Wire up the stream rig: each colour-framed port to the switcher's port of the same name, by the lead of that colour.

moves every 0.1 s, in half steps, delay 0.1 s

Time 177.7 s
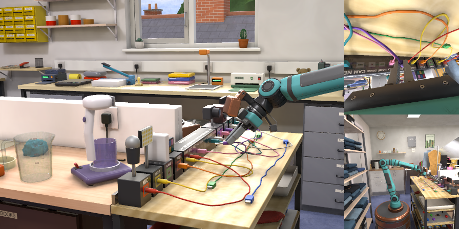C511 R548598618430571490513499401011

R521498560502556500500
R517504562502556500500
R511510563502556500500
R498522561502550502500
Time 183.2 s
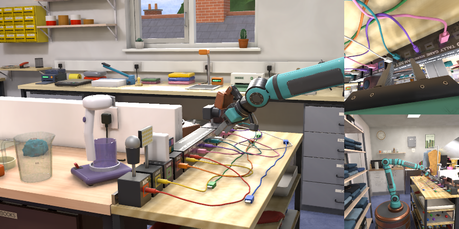C511 R546597651451571550429499430045

R545498546503554500500
R546498546503556500500
R547498546500556500500
R546500545500556500500
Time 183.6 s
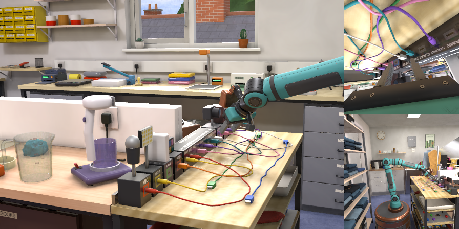C511 R552597658466571562412500453045

R546500545500554500500
R546502544501554498500
R546500544501554498500
R546500544500554500500
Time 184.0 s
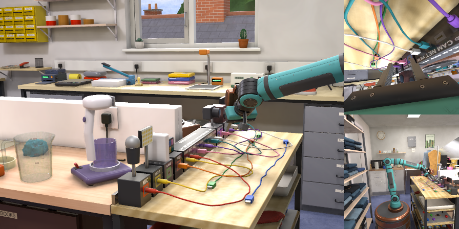C511 R559598665485571569402500480045

R548502547500554500500
R549504547500554500500
R552508550502554500500
R552516550502550498500
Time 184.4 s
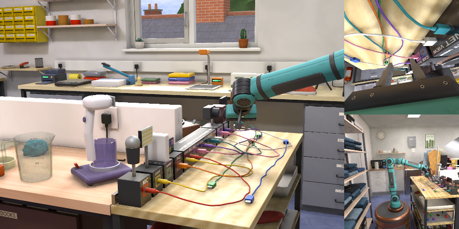C511 R566598672505571570400499508045

R552522551502546498500
R547524545500536498500
R538520537500528500500
R527514523500518500500
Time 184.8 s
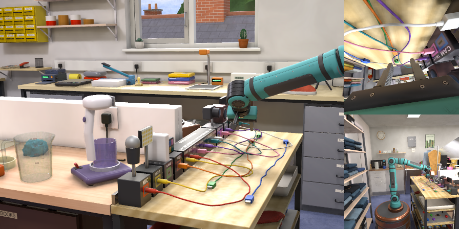C511 R573601680523571567405500532045

hold
hold
hold
hold
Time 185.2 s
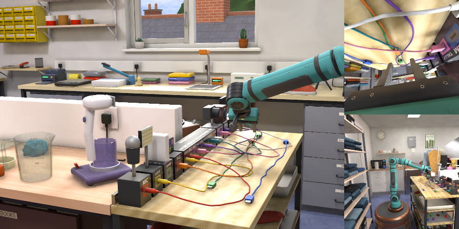C511 R577603683528571565408500539045

R514502513500498500480
R525508524
R532522530500496500500
R529534527
R520544518
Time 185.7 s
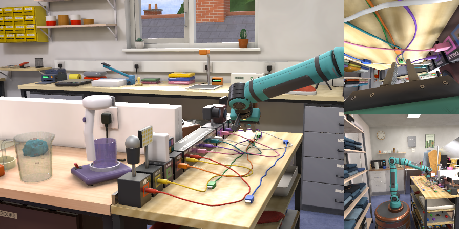C511 R579605685527571565408500539025

R512546508
R504544500
R500538496
R500526496
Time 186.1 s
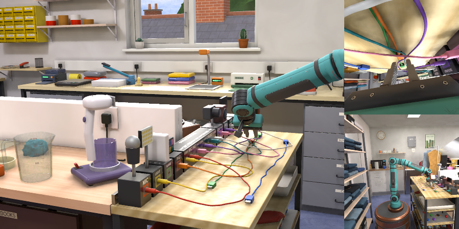C511 R581611688527571565407500538025

hold
hold
R501498497500500500493
hold
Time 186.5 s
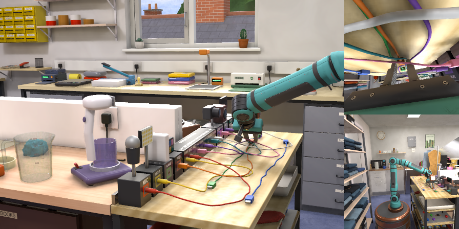C511 R581615687527571566407500538025

R502498499
R502502499
R502504499500500500482
hold
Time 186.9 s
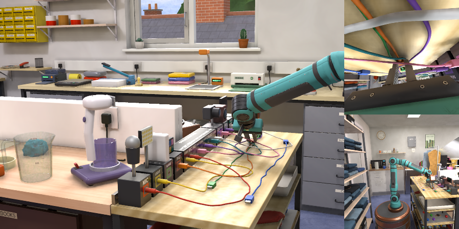C511 R581615687527571565407500538016

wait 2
R506496498
R515490494500502500500
R539482489500510500500
R563472485500516500500
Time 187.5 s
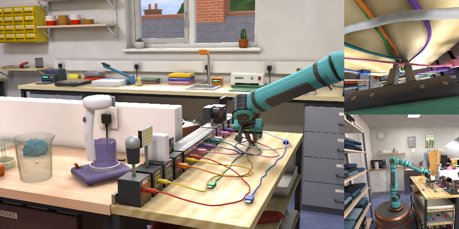C511 R582615687527571565408500538016

R582462488500516500500
R590452495
R583446502500504500500
R572448507500498500500
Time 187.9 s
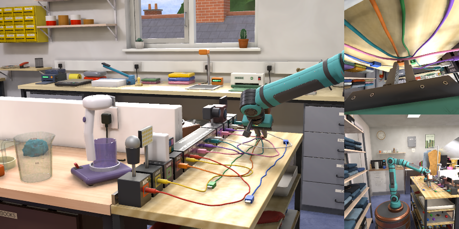C511 R594609686531571563410500545016

R548460507
hold
hold
hold
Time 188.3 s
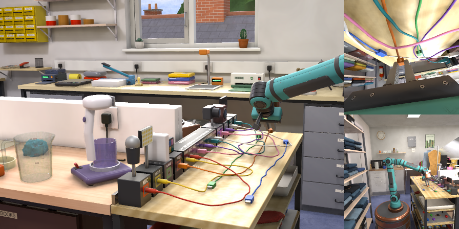C511 R601604687531571564410500544016

hold
R498480483500492500500
R492466466500482500500
R481454441500470500500
R469454422500460500500
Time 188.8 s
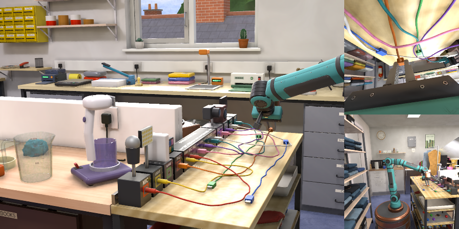C511 R601602685529571564409500541016

R459464409501452502500
R451476400501448502500
R447486396501446502500
R444492395498444500500
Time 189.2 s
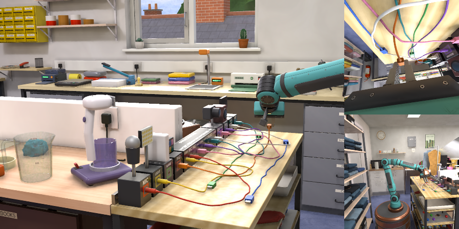C511 R595596673514570570402500520016

R440494397498444500500
R436498397498444500500
R430498401500444502500
R424500403500444502500
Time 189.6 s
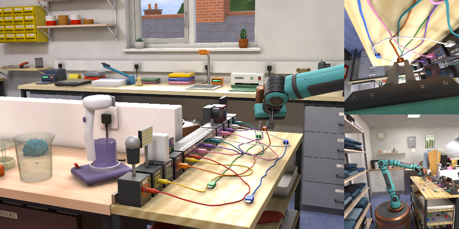C511 R586595657494570571400501491016

R418502406498444502500
R413502409498444501500
R408504412497444501500
R405504415499442502500
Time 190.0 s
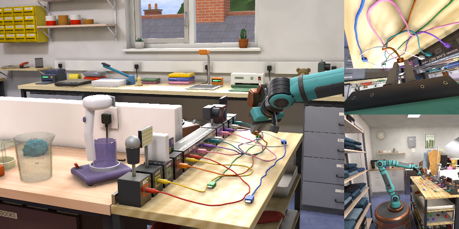C511 R575595643474571566407500463016

R401504416499442502500
R399506416499444502500
R397506417499444502500
R394508418499444502500
